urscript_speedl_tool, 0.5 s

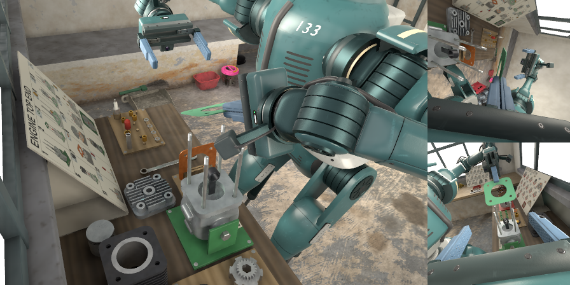R -50 297 646, 43 26 -86, -89 1 -45, 110. L 47 283 433, -40 49 78, -21 -87 44, 1. Base. Camera 1366, 4 63 78, 100 -6 0

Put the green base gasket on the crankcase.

speedl(in_tool([0.000, 0.000, 0.000, 0.00, 0.00, 0.00]), a=5) # right
rq_move(0) # right
speedl(in_tool([0.003, -0.101, 0.027, -0.73, -0.01, 0.00]), a=5) # left
rq_move(254) # left
set_base([0.000, 0.000, 0.000])
